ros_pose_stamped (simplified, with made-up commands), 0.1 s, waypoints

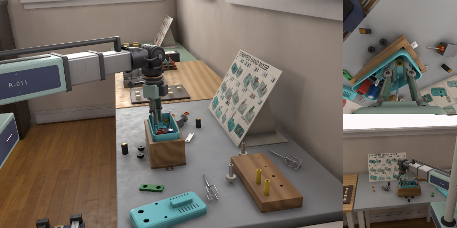R 581 350 107, 0 0 -100, 56 83 1, 15. Base. Camera 493 -791 562, 12 93 -36, 99 -14 -5
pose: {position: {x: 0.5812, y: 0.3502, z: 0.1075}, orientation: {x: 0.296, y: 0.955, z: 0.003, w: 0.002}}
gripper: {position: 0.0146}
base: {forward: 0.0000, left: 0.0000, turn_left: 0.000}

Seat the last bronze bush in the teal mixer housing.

pose: {position: {x: 0.5807, y: 0.3499, z: 0.1087}, orientation: {x: 0.302, y: 0.953, z: 0.003, w: 0.002}}
gripper: {position: 0.0080}
base: {forward: 0.0000, left: 0.0004, turn_left: 0.000}
